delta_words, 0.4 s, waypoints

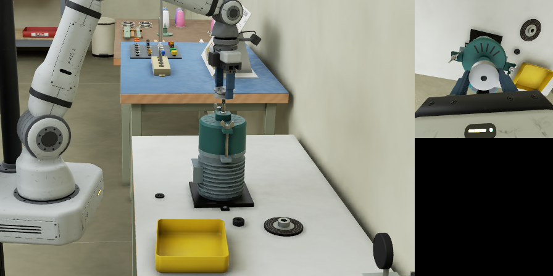R 61 497 1859, 0 100 0, 40 0 -92, 57. Base. Camera 1531, 1 32 95, 100 -3 0

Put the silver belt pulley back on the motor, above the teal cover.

R right 1 down 4 tipaway 0 close 11 B500500500
